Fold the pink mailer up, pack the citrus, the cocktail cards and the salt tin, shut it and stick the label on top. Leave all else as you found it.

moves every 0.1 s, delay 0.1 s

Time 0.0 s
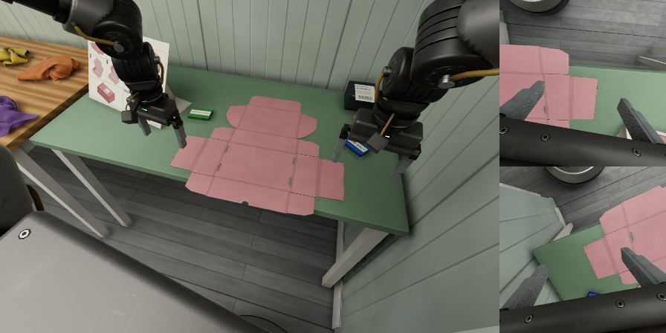C550 R562603333500600500409500542110e583497282 L442617369500600500409500542110e404508337 E525550

hold
R500497500 L500497500
R500491500e500491500 L500491500e500491500
R500482499e500482500 L500482500e500482500
R500475499e500476499 L500475500e500476499
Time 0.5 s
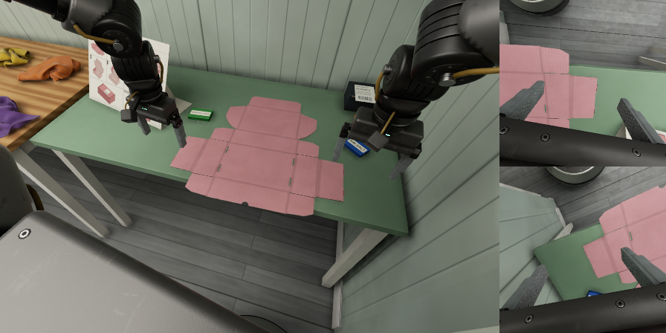C550 R562603333500600500409500542110e583497281 L442616369500600500409500542110e404508336 E525550

R500473499e500476498 L500473499e499476498
R501475500e500477499 L500475499e500477499
R501477500e500477500 L500477500e500477500
R500479500e500478500 L500478500e501478501
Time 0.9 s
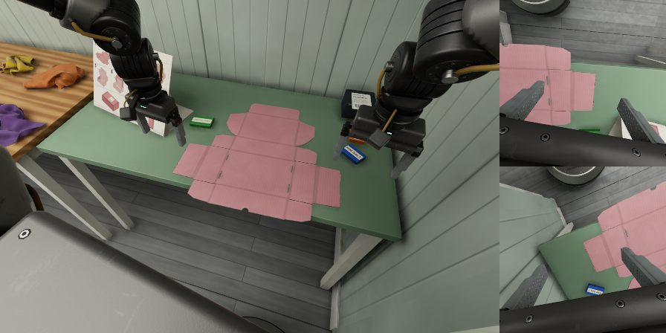C550 R562602333500600500409500542110e583496281 L442615369500600500409500542110e404507336 E525550

R500482500e500480501 L500481500e501480501
R500488500e500485503 L501488499e501485503
hold
L500500500
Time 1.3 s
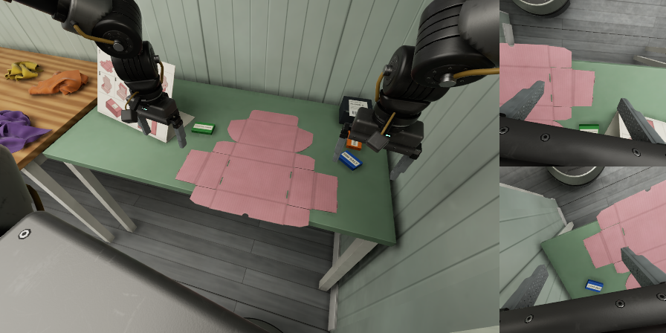C550 R562604333500600500409500542110e583497282 L442617369500600500409500542110e404508337 E525550

hold
hold
hold
hold
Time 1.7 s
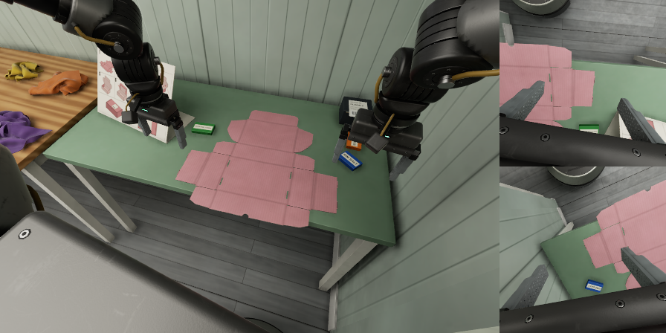C550 R562604333500600500409500542110e583497282 L442617369500600500409500542110e404508337 E525550

L499499500
L497499500500499499500
L493498500
L488497499500498498500
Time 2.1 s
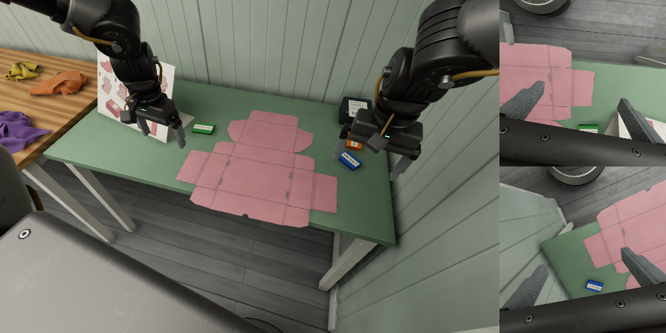C550 R562604333500600500409500542110e583497282 L440616369501600500409501541110e402508336 E525550

L484497498500497497500
L482498497499497496500
L479499496499497495500e476504486
L478500494499497494500
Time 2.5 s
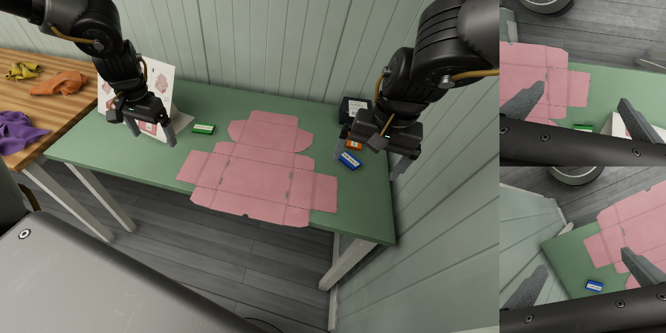C550 R562604333500600500409500542110e583497282 L434616369505600499408505538110e396509333 E525550

L478501491498496493500
L479504489498496491500
L481507487497497489500e464520477
L485511484497498488500e466523477
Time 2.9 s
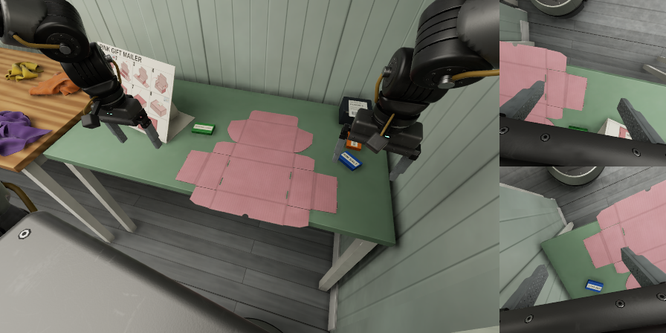C550 R562604333500600500409500542110e583497282 L424617364519598497407519532110e379516323 E525550

L491515482497498486500
L499519479496499484500
L507521478496501482500
L517523477497503481500e474550481
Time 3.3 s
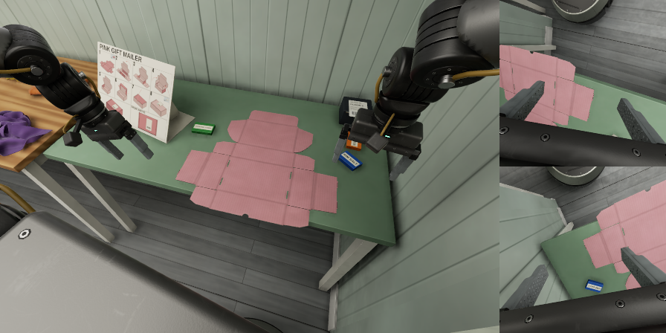C550 R562604333500600500409500542110e583497282 L423624356541591492414541530110e365531313 E525550

L528524477498506479500e480557485
L537523478499508479500e488560490
L544521480500511479500
L551518482503513480500e503559502
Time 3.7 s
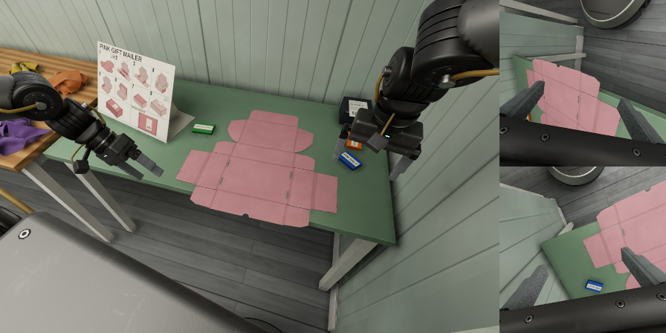C550 R562603333500600500409500542110e583497282 L437634347564575485434565537110e360555309 E525550

L553516485506515482500e510554507
L556512488510518484500e517549514
L558510489512520486500e523544519
L558507490514521488500e528537524
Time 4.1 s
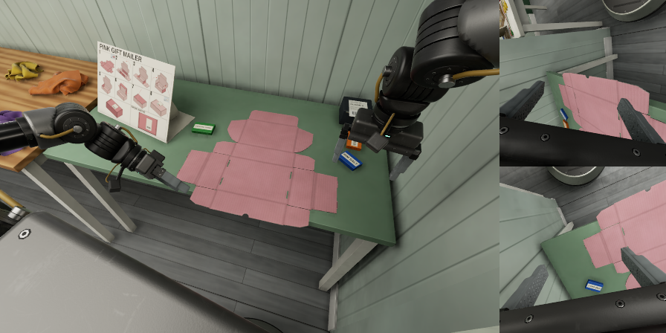C550 R562603333500600500409500542110e583497282 L460639341575561475462571559110e366576314 E525550

L558504490516522488500e533531528
L557501490518524489500e537524531
L557499488520525490500e541517534
L556496487521526491500e544511536
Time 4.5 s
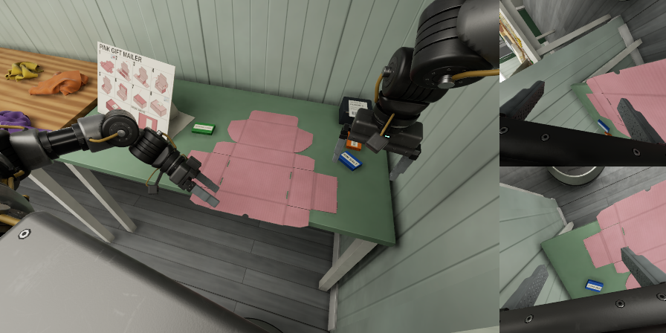C550 R562604333500600500409500542110e583497282 L481641338575556465492560580110e377586323 E525550

L553494486521527492500e547505536
L548493485522528493500e549496536
L543494485523529494500e551489535
L538496485523530496500e552482534
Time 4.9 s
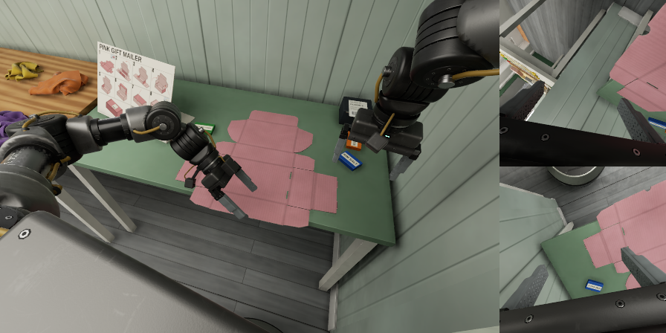C550 R562604333500600500409500542110e583497282 L504638331564562454537527589110e401587341 E525550

L531497486523530497500e552477531
L525498489523529499500e551472527
L519499492523529500500e549467523
L513500497522528501500e547464519
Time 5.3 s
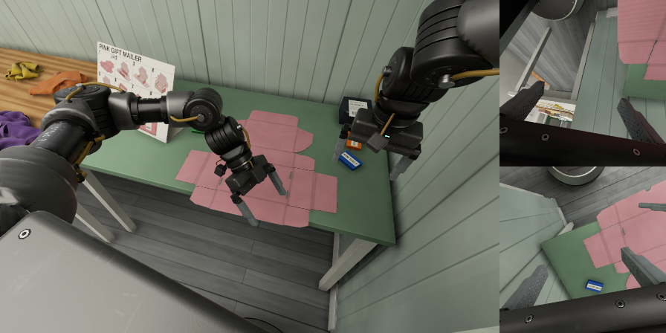C550 R562603333500600500409500542110e583497282 L515638326546576453572499569110e422576353 E525550

L507501501521527503500e543463514
L503500506521526504500e541462510
L500499510520525504500e538460507
L498498514519523505500e536458504
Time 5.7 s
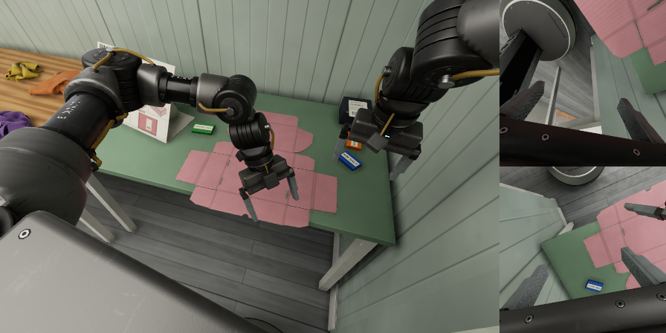C550 R562604333500600500409500542110e583497282 L517638328526590464593487535110e439560357 E525550

L496497517518521506500e532462502
L495495518517518506500e529465498
L494494519516516506500e524467497
L493493519514514506500e520470496
